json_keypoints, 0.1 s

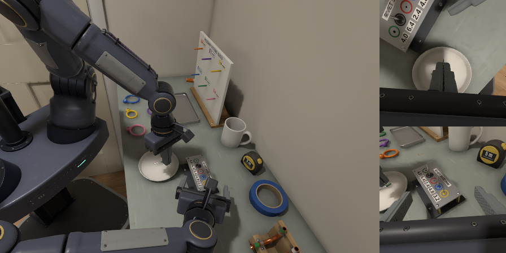R 575 161 70, -23 85 -47, 96 27 0, 110. L 432 183 65, 12 -5 -99, -28 -96 2, 1. Camera 645 -166 591, -29 68 -67, 88 47 9
{"right": {"points": [603.1, 59.0, 126.0, 512.6, 144.0, 69.6, 637.4, 178.5, 69.9]}, "left": {"points": [417.2, 189.4, 183.7, 428.8, 173.2, 65.0, 434.6, 193.0, 64.6]}}

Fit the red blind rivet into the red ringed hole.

{"right": {"points": [602.8, 58.9, 126.1, 512.4, 144.0, 69.7, 637.2, 178.4, 70.1]}, "left": {"points": [408.2, 193.3, 184.9, 436.9, 174.5, 69.3, 445.0, 196.9, 70.1]}}
